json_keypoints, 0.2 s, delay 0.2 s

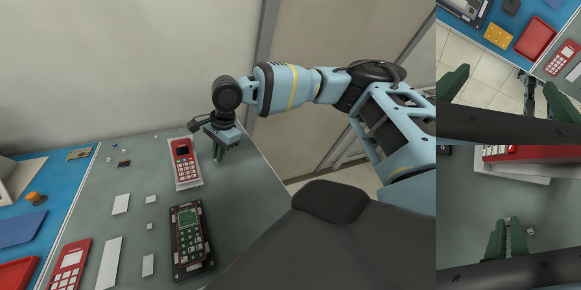R 480 -233 54, -1 12 -99, 100 8 0, 8. L 417 364 213, 0 0 -100, 0 -100 0, 110. Base. Head -35 43. Camera 213 -47 409, 60 -42 -68, -57 -82 0
{"right": {"points": [481.2, -247.7, 172.8, 466.1, -234.3, 53.7, 494.3, -232.1, 53.7]}, "left": {"points": [416.6, 364.5, 333.3, 416.7, 299.5, 213.3, 416.6, 429.5, 213.3]}, "base": [0.0, 0.0, 0.000], "head": [-0.609, 0.751]}

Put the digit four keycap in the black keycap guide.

{"right": {"points": [461.4, -240.0, 175.8, 443.7, -230.7, 56.8, 467.6, -221.4, 56.7]}, "left": {"points": [416.8, 364.5, 333.1, 416.9, 299.5, 213.2, 416.8, 429.5, 213.1]}, "base": [-0.1, 0.2, 0.000]}
